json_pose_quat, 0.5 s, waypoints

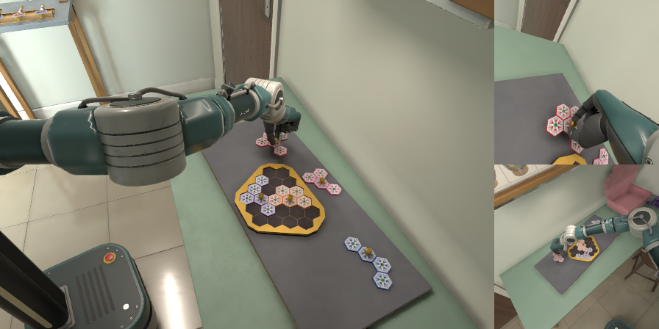R 681 -187 71, 1 1 -100, 90 44 1, 4, tips 15 31 124, 16 57 126, 7 44 71, -10 40 63, -22 39 57. Camera 281 -701 636, 36 59 -72, 86 -52 0
{"arm": {"position": [0.681, -0.187, 0.071], "rotation": [0.002, 0.529, 0.849, 0.004], "gripper": 0.004, "thumb": [0.015, 0.031, 0.124], "index": [0.016, 0.057, 0.126], "middle": [0.007, 0.044, 0.071], "ring": [-0.010, 0.040, 0.063], "little": [-0.022, 0.039, 0.057]}}

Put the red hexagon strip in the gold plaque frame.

{"arm": {"position": [0.642, -0.243, 0.071], "rotation": [-0.002, 0.748, 0.664, 0.003], "gripper": 0.000, "thumb": [0.015, 0.035, 0.123], "index": [0.016, 0.053, 0.124], "little": [-0.021, 0.039, 0.057]}}
